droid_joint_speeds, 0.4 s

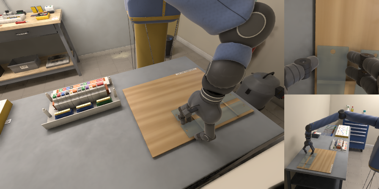R joints 96 -1 -126 57 -64 24 -48, 942 58 890, -2 -3 -100, -94 -34 2, 49, tips 0 -35 176, 15 36 178, -15 37 177. Torso joints 764. Base. Camera 1186 -134 1337, -70 1 -71, 5 100 -3

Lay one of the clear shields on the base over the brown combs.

[0.05, 0.07, 0.07, 0.04, -0.01, 0.09, -0.03, 0.78, 0.000, 0.000, 0.000, 0.000, 0.000, 0.000, 0.000, 0.000, 0.000, 0.000, 0.000, 0.000, 0.000]
